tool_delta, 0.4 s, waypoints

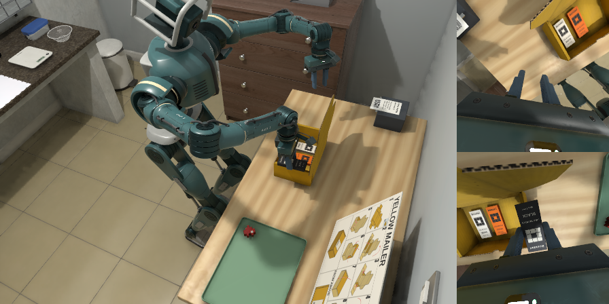R 139 1022 834, 12 99 -6, -37 -1 -93, 39. L 281 944 1157, 5 98 -17, -96 0 -27, 33. Base. Camera 1153, -6 75 66, 100 8 0

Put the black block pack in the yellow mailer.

R503437537500501503494 L501500500 B500500500
